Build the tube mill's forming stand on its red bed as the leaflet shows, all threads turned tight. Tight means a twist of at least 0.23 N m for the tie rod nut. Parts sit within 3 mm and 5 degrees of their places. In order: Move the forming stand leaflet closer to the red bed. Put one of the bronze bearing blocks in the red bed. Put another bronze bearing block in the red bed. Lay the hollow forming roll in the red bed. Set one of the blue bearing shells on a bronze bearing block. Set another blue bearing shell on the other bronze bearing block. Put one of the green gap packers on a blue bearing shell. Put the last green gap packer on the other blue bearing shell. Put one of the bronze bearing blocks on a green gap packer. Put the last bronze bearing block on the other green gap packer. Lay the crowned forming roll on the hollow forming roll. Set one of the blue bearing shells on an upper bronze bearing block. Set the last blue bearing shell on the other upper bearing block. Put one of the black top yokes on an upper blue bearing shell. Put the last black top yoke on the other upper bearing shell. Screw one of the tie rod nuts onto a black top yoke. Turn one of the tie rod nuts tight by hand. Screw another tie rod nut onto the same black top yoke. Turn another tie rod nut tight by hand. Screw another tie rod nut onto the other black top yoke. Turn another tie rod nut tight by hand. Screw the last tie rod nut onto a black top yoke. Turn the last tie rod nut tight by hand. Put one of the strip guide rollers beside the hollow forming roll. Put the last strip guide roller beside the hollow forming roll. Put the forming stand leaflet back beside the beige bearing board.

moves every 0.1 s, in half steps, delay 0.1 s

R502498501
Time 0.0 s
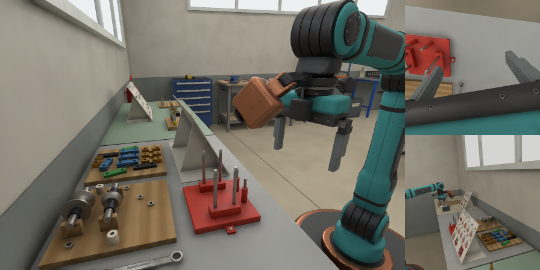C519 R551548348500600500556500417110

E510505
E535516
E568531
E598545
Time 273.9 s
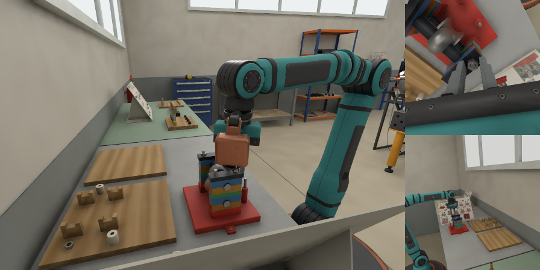C519 R521570373500600500599500486025

R502498500500366500500
R502500500500366500500
R502500501500366500500
R502498501500366500500
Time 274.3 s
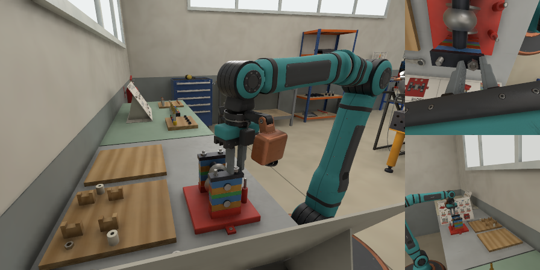C519 R521570373500600500577500564025

R501498501501366499500
R501498502502382499500
R502498499500426500500
R502498500500468500500
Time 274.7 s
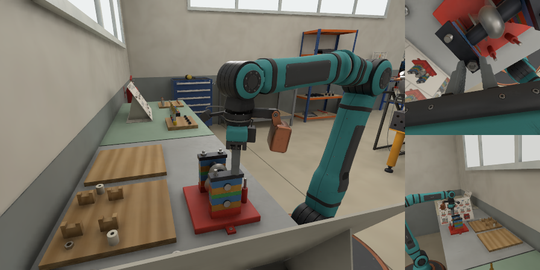C519 R521570373500600500511500599025

R502498500500492500500
hold
hold
R502498502500502500475
hold
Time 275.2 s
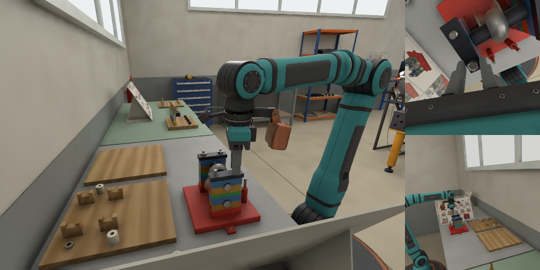C519 R521570373500600500503500600025

R502498502500500500500
hold
R502498500500516500500
R502498500500560500500
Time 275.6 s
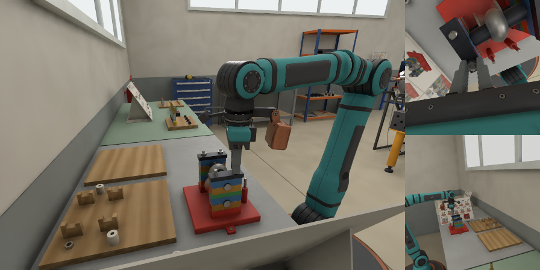C519 R521570373500600500503500600016

R502498500500602500500
R502498500500626500500
R502498499500632500500
R502498499500632500500
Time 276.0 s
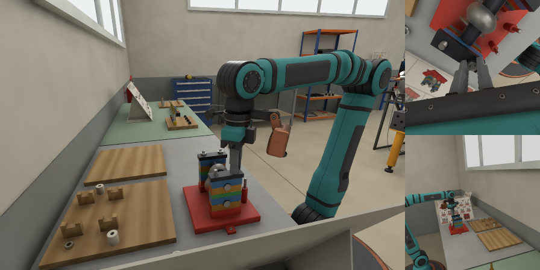C519 R521570373500600500551500586016

R501498499499634501500
R500498500499634502500
R500498500499634502500
R500498500500634502500
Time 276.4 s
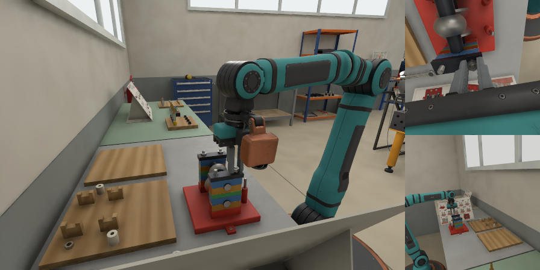C519 R521570373500600500598500520016

R500498500500634502500
R500498500500634502500
R500498500501634502500
R500498500501634502500
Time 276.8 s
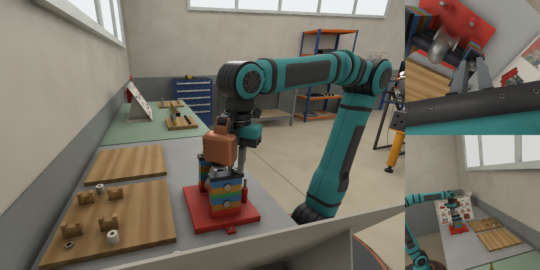C519 R521570373500600500581500442016

R500498500500634500500
R500498500499634502500
R500498500501634503500
R500498500502634502500
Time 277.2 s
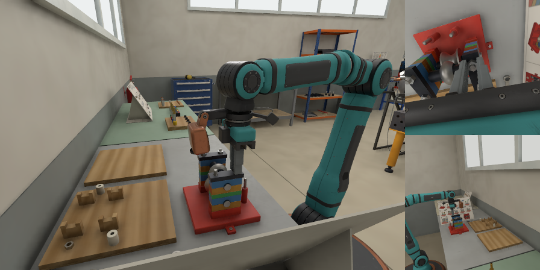C519 R521570373501600500512500401016

R498498500500634502500
R498498501501634502500
R498498501500634500500
R498498501500634500500
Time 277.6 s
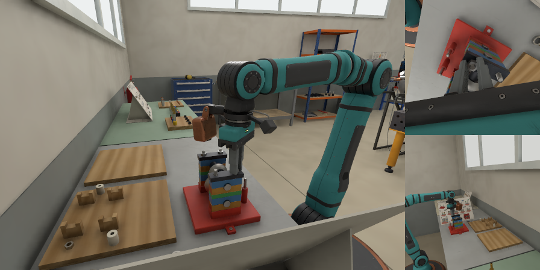C519 R521570373500600500434500424016

R499498502500634500500
R499498502502634501500
R500498502502634500500
R500498502500624500500
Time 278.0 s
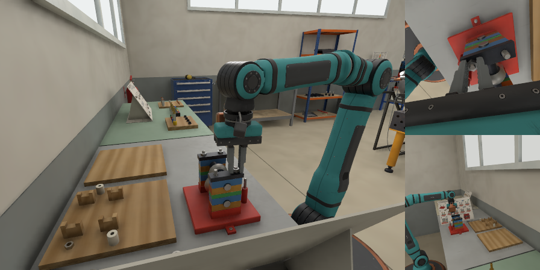C519 R521570373500600500400500497016

R500498502500584500500
hold
hold
hold
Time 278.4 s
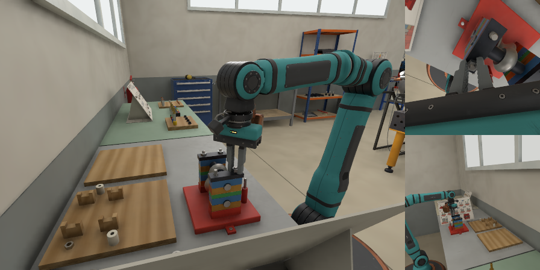C519 R521570373500600500415500552016

hold
R501498502500500500510
R501498502500500500509
hold
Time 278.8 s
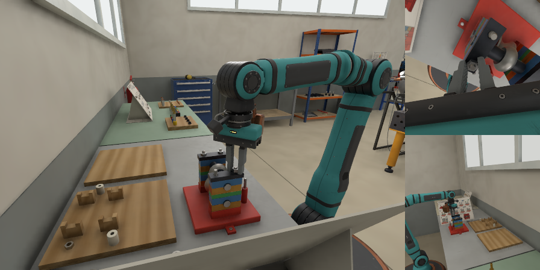C519 R521570373500600500415500553026

hold
R503498501500488500500
R503498501500448500500
R503498501500406500500
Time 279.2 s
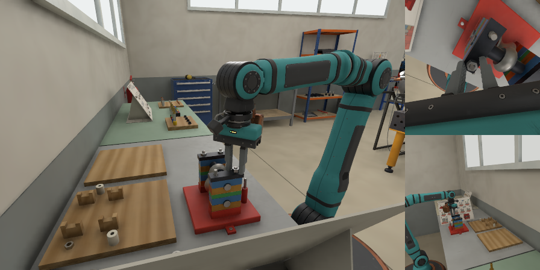C519 R521570373500600500413500549025

R501496502500378500500
R501496502501368502500
R502498500500366502500
R502498500500366500500
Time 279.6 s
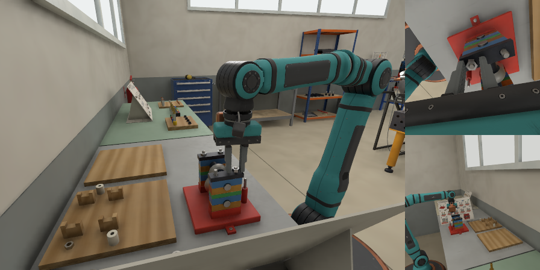C519 R521570373500600500402500478025

R502498501500366500500
R502498501500366500500
R503498500499366501500
R503498500498366501500
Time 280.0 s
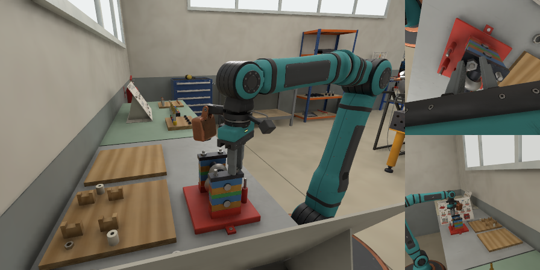C519 R521570373500600500450500413025

R503496501500366500500
R502496502500366500500
R502496502500366500500
R502498502500366500500
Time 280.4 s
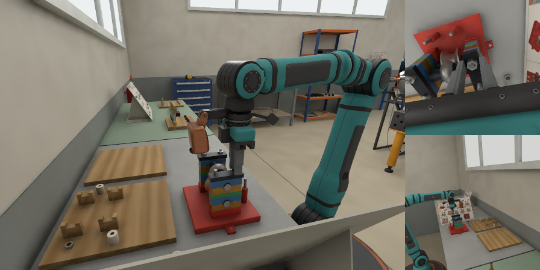C519 R521570373500600500531500405025

R502498501500366500500
R502498501500366500500
R501498501499366499500
R501498502499366498500
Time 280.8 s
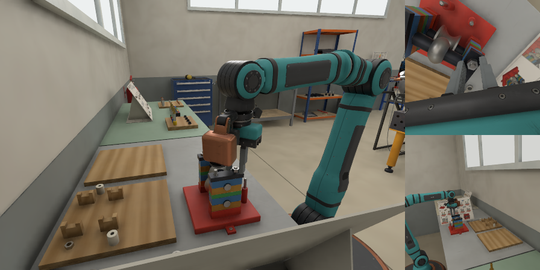C519 R521570373500600501591500458025

R502498499500366500500
R502498500500366500500
R502496500500366500500
R502496501500366500500
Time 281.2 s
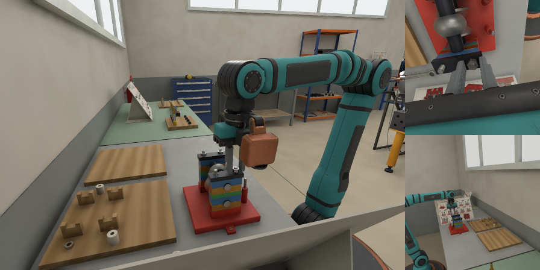C519 R521570373500600500592500539025

R502498501500366500500
R502498501500366500500
R501498502502370499500
R501498502502408499500
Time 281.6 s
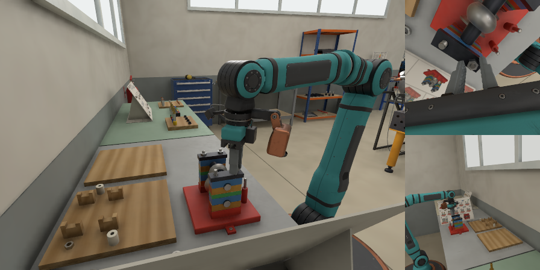C519 R521569373500600500533501594025

R502498500500452500500
R502498500
R502498500500498500500
hold
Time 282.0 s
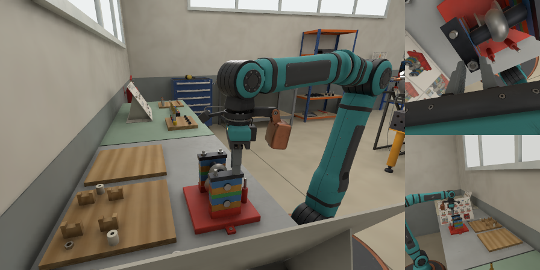C519 R521569373500600500502500600025

R502498502500500500475
R502498502500500500500
hold
hold
